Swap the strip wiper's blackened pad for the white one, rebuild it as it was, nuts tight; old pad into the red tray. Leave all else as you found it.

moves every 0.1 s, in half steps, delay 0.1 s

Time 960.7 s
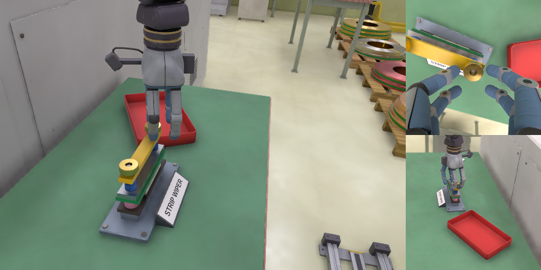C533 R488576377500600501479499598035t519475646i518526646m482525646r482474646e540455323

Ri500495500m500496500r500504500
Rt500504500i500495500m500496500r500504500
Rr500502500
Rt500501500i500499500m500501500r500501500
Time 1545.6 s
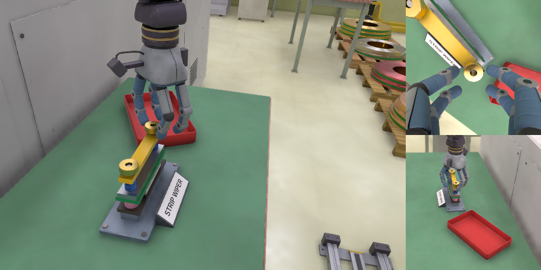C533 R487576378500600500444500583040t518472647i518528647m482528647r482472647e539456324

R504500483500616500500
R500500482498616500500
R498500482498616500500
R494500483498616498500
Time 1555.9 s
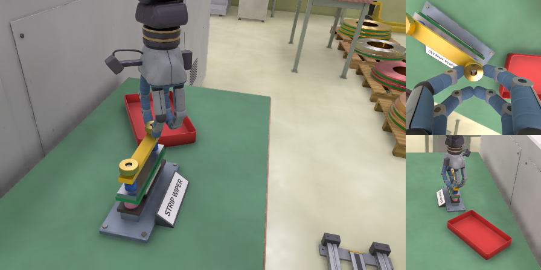C533 R487576378500600500446500584024t519480647i518520646m482507642r482493642e539456324

R489500511500394500500t500507497i500489496m500503501r500497501
R485500510500382500500t499506498i500490497m500504501r500497501
R483498508502380500500m500503501
R482498504502380502500t499509497i500488496m500499500r500501500
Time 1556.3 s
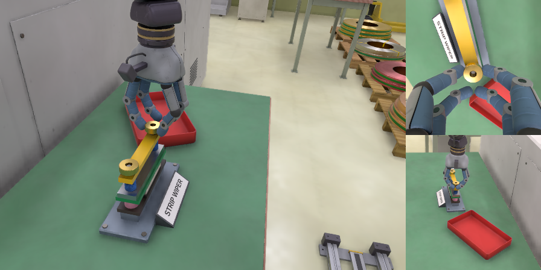C533 R484576380500600500402500522025t519480647i518520646m482510643r482490643e538458326

R482500500502380502500t499510496i501487496m500497499r500502499
R482500498502380500500t499512496i501485495m500495498r500505498
R483500494500380500500t499510496i501487496m500498499r500502499
R485498490500380500500t499511496i501486495m500498499r500502499
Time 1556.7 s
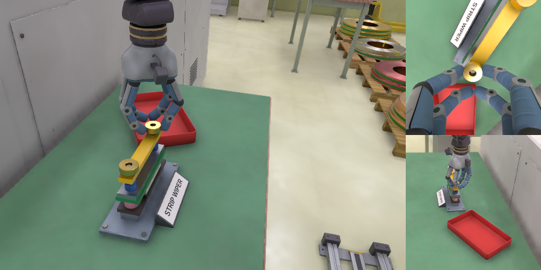C533 R481576379500600500418500442024t519479646i518519646m482507642r482493642e536458325

R486500487500382502500i501487496
R492500483502380502500i501486496m500499500r500501500
R492498485502380502500i501487496
R498500482502380500500i501486496
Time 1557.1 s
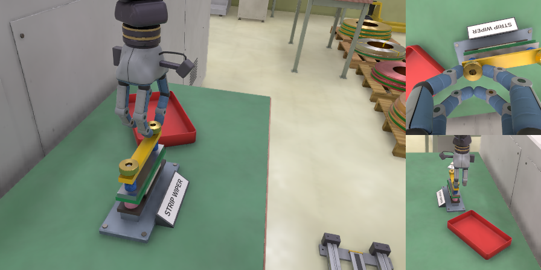C533 R479576376500600500488500401024t519480646i518520647m482507642r482493642e535458324

R500500482500384500500i501487496
R502500484500404500500t500508497i501489496m500502500r500498500
R505500487500428500500t500509497i501488496m500501500r500499500
R501500492500460500500i501487496
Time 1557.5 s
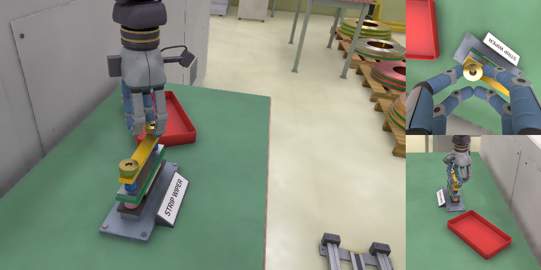C533 R479576374500600500548500412025t519479646i518520647m482508642r482492642e536457323

Rt499511496i501486495m500498499r500502499
R500500500500498500500t499513496i501485495m500496499r500504499
Ri502485495
Rt500509497i501488496m500498499r500502499
R500500500500506500500t500503499i500496499m500500499r500500499
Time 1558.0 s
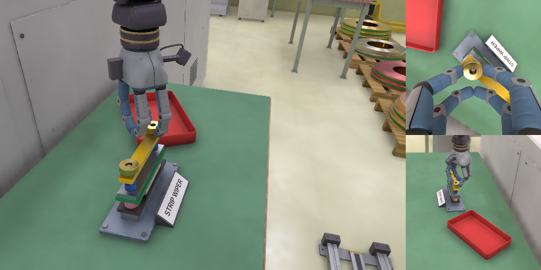C533 R480576373500600500558500418024t519480646i518520647m482507642r482493642e536457322

R500500500500514500500t500499500i500501500m500501500r500499500
R498500504500528500500t500499500m500502500r500498500
R497500506500544500500t500499500i500501500
R497500510500574500500m500502500r500498500
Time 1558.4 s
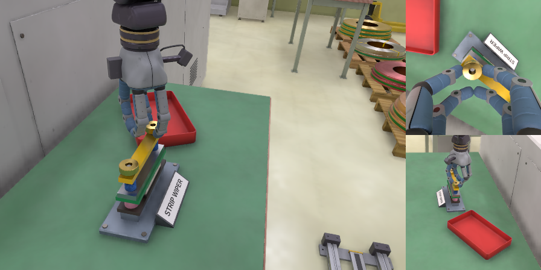C533 R479576374500600500546500411028t519478647i518521647m482508642r482492642e536457323

R498500514500598500500t500497500i500503500m500504501r500496501
R500500518498612500500t500493499i500506499m500511502r500489502
R502500518498616500500m500515503r500485503
R506500517498616500500t500496500i500505500m500514503r500486503
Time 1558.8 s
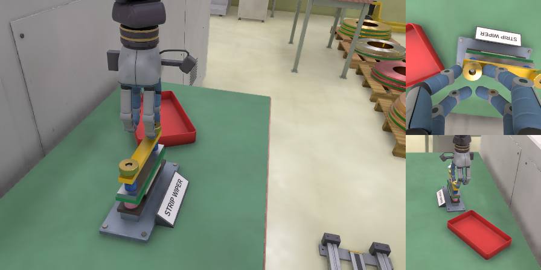C533 R479576376500600500490500401033t519474647i518524647m482512643r482488643e535458324

R510502515500616500500t499500500m500510502r500490502
R514500513500616500500m500506502r500494502
R515500508500616500500
R515500506498616500500t500501500
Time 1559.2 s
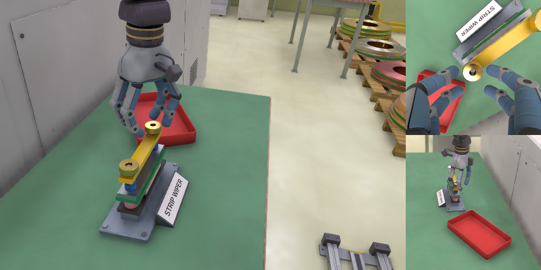C533 R481576379500600500421500439041t518471646i518528647m482526646r482474646e536458325

R517502504498616500500r500499500
R518500500498616498500
R518500496498616498500
R515500494500616500500
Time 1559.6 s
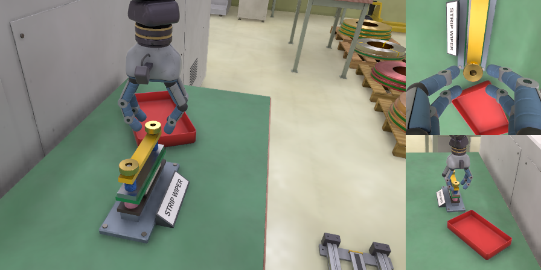C533 R484576380500600500401500516040t518472646i518528647m482528647r482472647e538457326

R515500490500616500500
R511500487500616500500
R508500485498616500500
R506500483498616500500
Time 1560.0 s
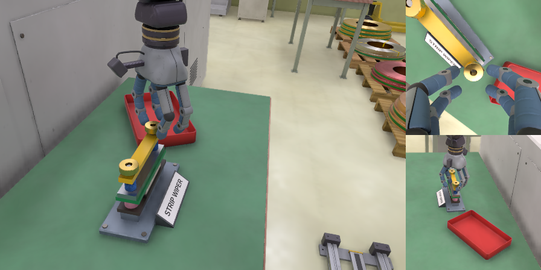C533 R487576378500600500453500588040t518472646i518528647m482528647r482472646e540456324

R502500484498616500500
R498500482500616500500
R496500482500616498500
R492500485498616500500
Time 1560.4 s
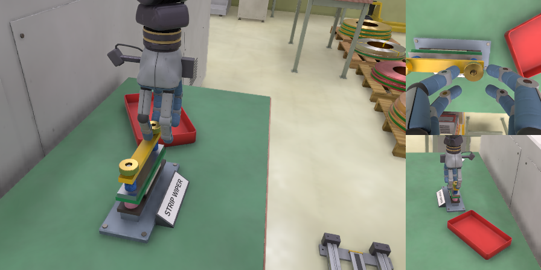C533 R487576374500600500531500595040t518472646i518528647m482528647r482472646e540455322

R488502487498616500500
R487500489498616500500
R483500492500616498500
R483500496500616500500
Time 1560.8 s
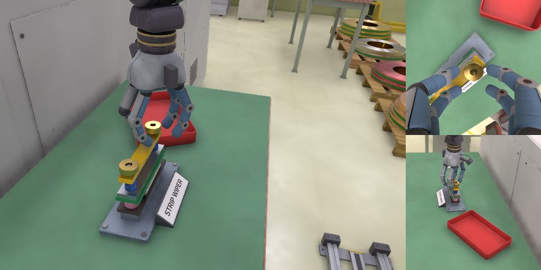C533 R485576372500600500591500543040t518472646i518528647m482528647r482472646e539455321

R482500498500616500500
R484500502498616500500
R484500504498608500500
R490500503500570500500
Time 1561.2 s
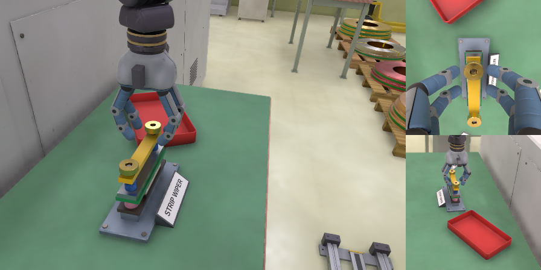C533 R482576372500600500593500464040t518472646i518528647m482528647r482472646e537456321

R496500500500530500500
hold
hold
Rt500501500i500498500m500498500r500501500
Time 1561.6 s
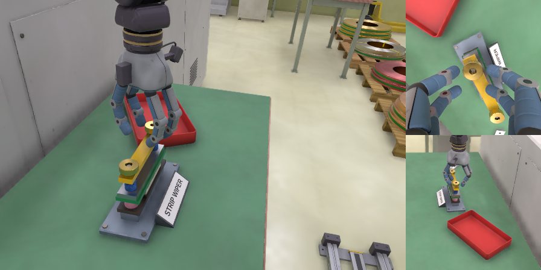C533 R481576372500600500583500444040t518472646i518528647m482528647r482472646e537456321

Rt500504500i500495500m500495500r500505500
Rt500508500m500495500r500508500
Rt500504500i500495500m500495500r500505500
Rt500504500i500495500m500495500r500505500
Rt500499500i500495500m500495500r500504500
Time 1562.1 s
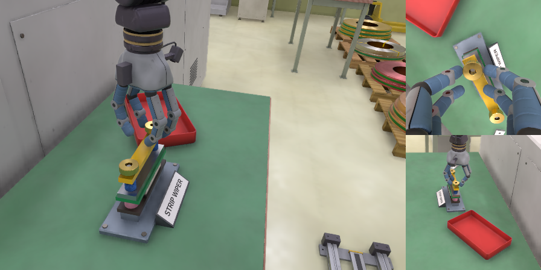C533 R481576372500600500583500444029t518478646i518523647m482523647r482478646e537456321

Rt500502500i500497499m500497499r500503499
Rt500506498i500492497m500492497r500508497
Rt500511497i500486495m500487495r500513495
Rt500511496i500485494m500487495r500513495
